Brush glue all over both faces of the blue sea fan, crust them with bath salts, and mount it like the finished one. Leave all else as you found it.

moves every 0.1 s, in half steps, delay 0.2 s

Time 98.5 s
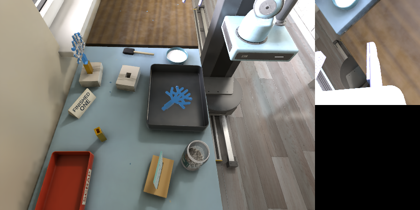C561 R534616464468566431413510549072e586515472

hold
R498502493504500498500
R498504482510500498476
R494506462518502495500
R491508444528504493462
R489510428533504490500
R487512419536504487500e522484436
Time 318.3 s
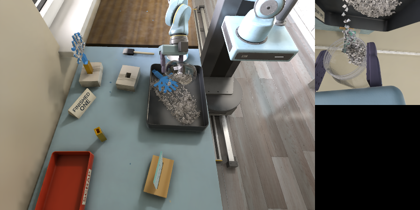C561 R523627361506564423593524527061e535574479

R481500486497500500500
R479500479
R480500477
R486498474
R486500474
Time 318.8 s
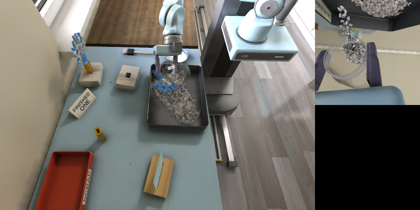C561 R518627359507563422593524527061e533578475

R488500481
R487500491499500499500
R483498504
R481500515
R486500522
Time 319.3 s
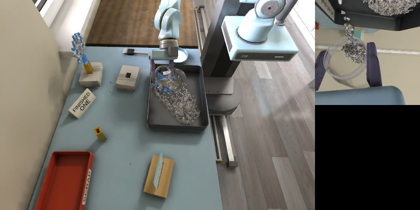C561 R514627354507562422593524527061e531581472

R493500523497500500500
R504500522
R514498520
R518498522e508498524
R521500521e509500526
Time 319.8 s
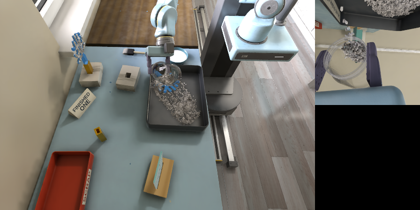C561 R512627359507561421593524527061e532583476

R521500521499500499500
R522498520
R522500520
R522500520
R522500520499500499500
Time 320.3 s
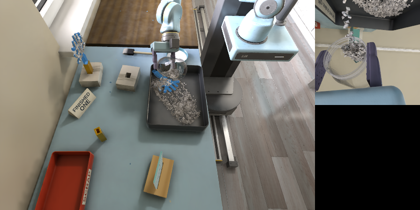C561 R517627365507561421593524527061e535581483

R522500520
R522498520
R522500517
R522500514
R523500510499500499500
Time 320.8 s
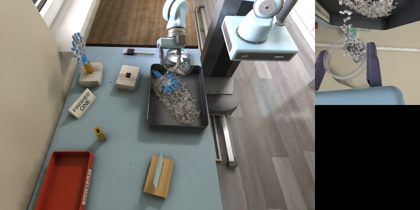C561 R524627371507561421594523526061e538578490

R523498499
R521498489
R517500481
R512500481
R499500483497500500500
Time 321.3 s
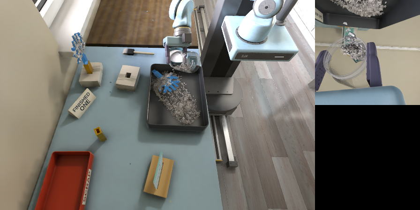C561 R530627371508560420594523526061e539574489

R488500487
R478500489
R477500487
R487500488
R501500484499500499500
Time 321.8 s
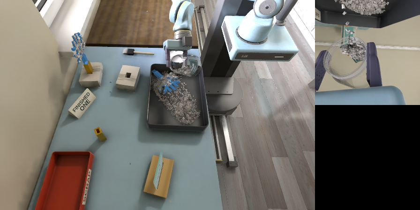C561 R528627367508559420594523526061e537576485

R512500484
R519500482
R521498479
R520498478
R513500477
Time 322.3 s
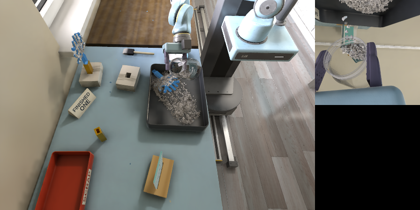C561 R529627362508559419594523526061e536573480

R507500477499500499500
R496500478
R486500480
R480500480
R478500480497500500500
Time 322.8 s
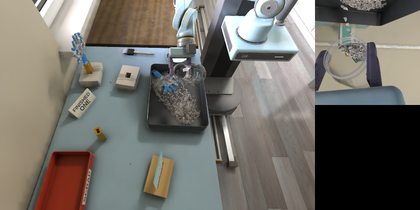C561 R531627356508558419594523526061e535572474

R476500484
R477500493e490532499
R476498503e493530507
R477500511e497528516
R481500518499500499500e500522518
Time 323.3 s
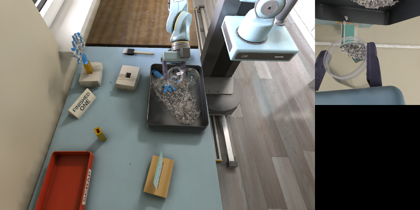C561 R525627352509557419594523526061e532579473

R486500522
R492498525501500501500
R496500523506500502500
R501500511515500508500
R502500504523500513500
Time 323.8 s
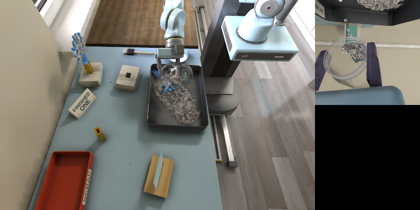C561 R521627357508558419594523526061e533581478

R503498500528500514500
R501496499531500514500
R500498497525500511500
R500498497516500509500
R499498501507500504500
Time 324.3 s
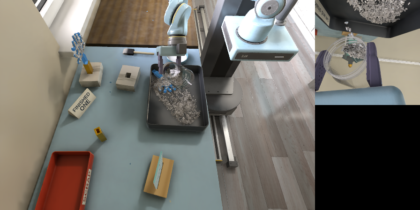C561 R521626358501575434591527532061e538561467

hold
R500500500
hold
hold
hold
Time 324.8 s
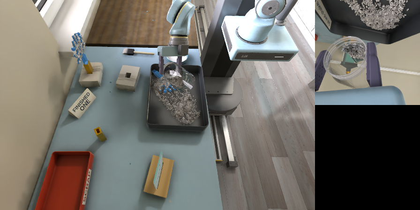C561 R521626358499579438590527533060e538559465

hold
hold
hold
hold
hold
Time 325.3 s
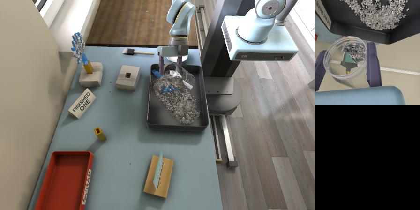C561 R521626358499579438590527533061e538559465

R500498500504496504500
R500496500510492506500
R500494500519488512500
R500492503526482515500
R501488501532476521500
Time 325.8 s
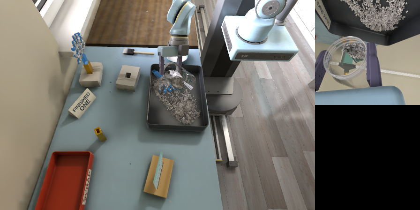C561 R521626358499581441589528537061e539557464

R500486503536472526500e522456445
R500484503537470530500e528452442
R500482503537470533500e535452440
R501482493536470535500
R502484480532470536500
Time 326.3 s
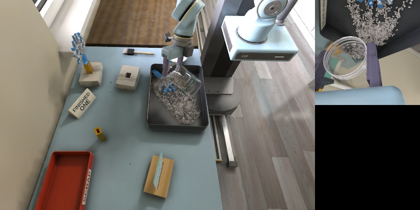C561 R521622359488594469567530567061e546544447

R504482463531470538500
R505482446526472540500
R507480426525472541500e537486404
R509478414522472541500e535496403
R512476406519472541500e538502403
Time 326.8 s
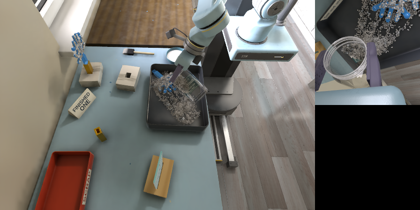C561 R522618349459591489535526590061e557536425

R510474402518472543500e541508406
R508478400515472543500e540514410
R508482400512472543500e538520416
R508486398511470545500e538528418
R508490398508470545500e535534421
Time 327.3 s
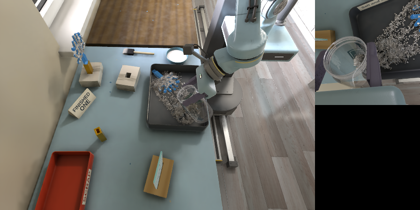C561 R525611324429570489501517599061e568539399

R507500396504470547500e532542424
R506508401503472545500e527550428
R506520412502474540500e520556435
R506532425500478533500
R503542446499484526500
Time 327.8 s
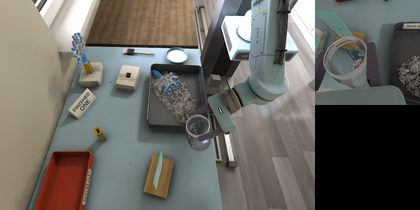C561 R527610297412537471471505596061e576550380

R501548466499488516500
R501546484499494507500
R498542496
R500532500
R500522500
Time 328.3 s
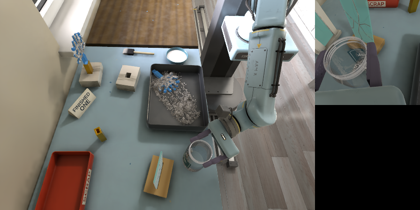C561 R528619286410522461460500592061e578560372

R500514500e508506491
R500508500e511498494
hold
hold
hold
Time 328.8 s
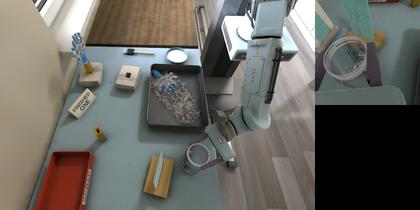C561 R528625286410522461460500592061e580563369

hold
hold
hold
hold
R499500501
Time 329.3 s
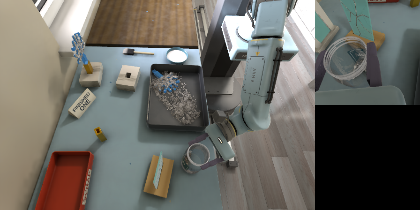C561 R528625286410522461460500592060e580563369

R499502501500500500511
R499500504
R499500504
R497498503
R502498504
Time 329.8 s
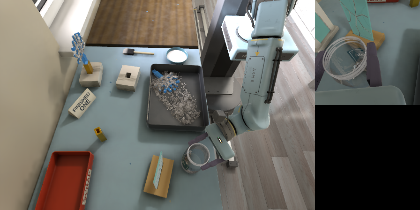C561 R528625287410522461460500592072e580562369

R510492506
R519484509
R529480512
R531478514
R525482508
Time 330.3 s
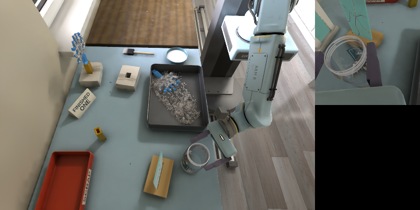C561 R530622288410521461460500592072e582558371

R516486506
R510486504
R509476505501500499500
R512466508503502497500
R514462515502510491490
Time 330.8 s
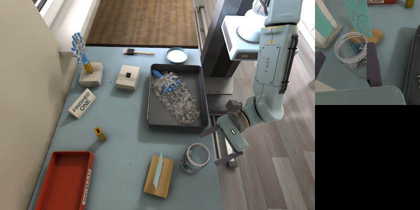C561 R536618291410522461460500592072e585553372

R511468523503520481500e502474518
R500480533504534469464e494484519
R490494542506548457500e488498511
R489506546504556450474e482510502
R486516552500560446500e474520499
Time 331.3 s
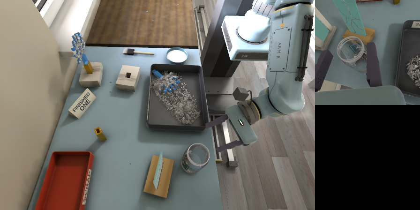C561 R538610296410535476475502597052e585547376

R485520550494564447500e469528499
R487518547490564451500e466532499
R487516547485564457500
R486514546482564463500
R487514545478566467500
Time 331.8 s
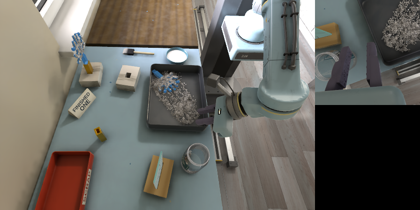C561 R534614309437575519532503595026e578553377

R487514542479566473500
R484512542480566480500
R483514541479564484500e451506542
R483512541480564490500e450500550
R483512541483566493500
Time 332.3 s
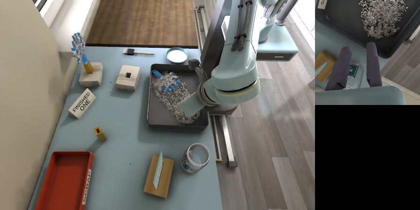C561 R530617321478593529582501558026e567557382

R484512539486566495500
R481512539489566498500
R480512541492564500500
R480512541493566502500e473494545
R480512541494566500500
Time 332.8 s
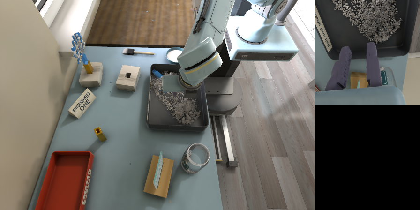C561 R525621333501598520600500494026e555555397

R480514541497566500500
R481514539500566500500
R481512539500566500500
R480512541500566500500e481496539
R478512540500564500500
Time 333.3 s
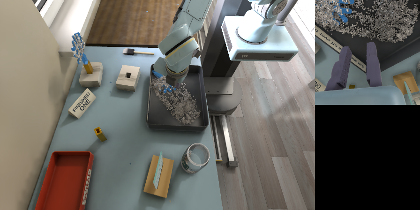C561 R520624343510599514581500441026e551554406

R478516540500564500500
R480514538500566500500
R478514540500566500500
R477514541501564501500e491494537
R478514540500564503500
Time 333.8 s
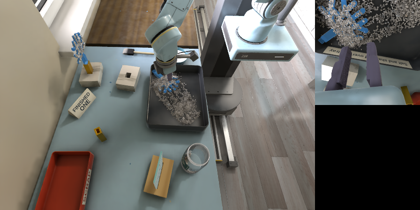C561 R514628353516599505531500405026e547552416

R478514540502564504500
R478514540503566505500
R474516541503566508500
R475516540503562508500e504486520
R479520535505556507500e502492513
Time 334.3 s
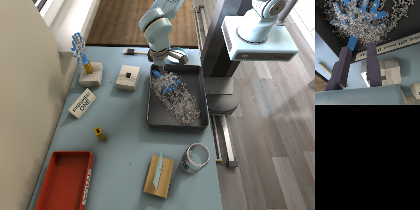C561 R507632364513599497470501404026e546549425

R483524528505546507500e502496504
R487524521505534507500
R494522513502520504500
R496518507501510501500
R499512501
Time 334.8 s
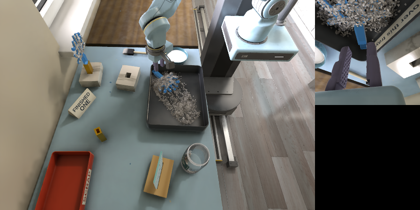C561 R502639373504600496428500430026e547547427

hold
hold
hold
R501508501
R503518500
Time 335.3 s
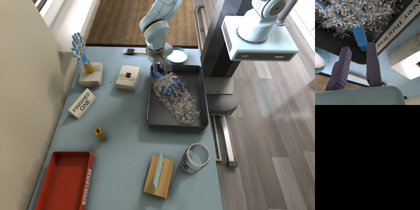C561 R501641374504600496427500432026e546548427

R503530500
R501538499
R501536499500502500500
R503528500499502501497
R503520503
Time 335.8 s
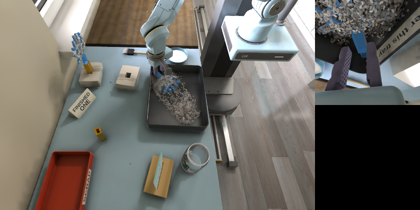C561 R502648374504600497427500432026e544551425

R502514504500500500500
R503508503
R503504503
hold
hold
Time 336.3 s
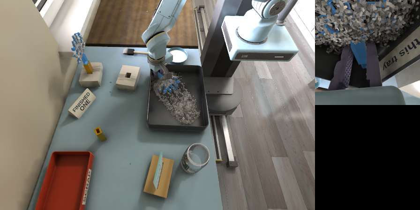C561 R503652374503600496426500433023e544552425

R500500500500500500477
hold
hold
hold
hold
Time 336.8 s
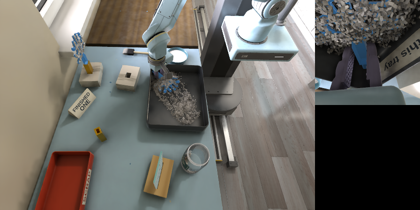C561 R503652374503600496426500433017e544552425

hold
hold
hold
hold
hold
